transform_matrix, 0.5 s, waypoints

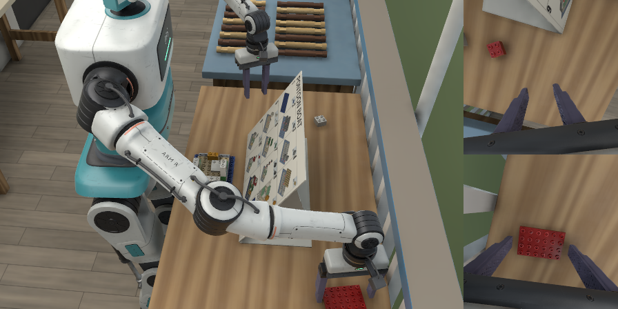R 579 -404 28, 0 0 -100, -99 -12 0, 114. L 367 298 83, 0 0 -100, -93 -36 0, 50. Base. Camera 341 -974 1067, -3 70 -71, 100 3 -1
right matrix: 0.124 -0.992 -0.001 0.579 -0.992 -0.124 0.001 -0.404 -0.001 0.001 -1.000 0.028; gripper: 0.114
left matrix: 0.359 -0.933 0.003 0.367 -0.933 -0.359 -0.001 0.298 0.002 -0.002 -1.000 0.083; gripper: 0.050
base: 0.000 0.000 0.000

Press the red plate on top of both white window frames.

right matrix: 0.124 -0.992 -0.001 0.579 -0.992 -0.124 -0.001 -0.404 0.001 0.001 -1.000 0.013; gripper: 0.074
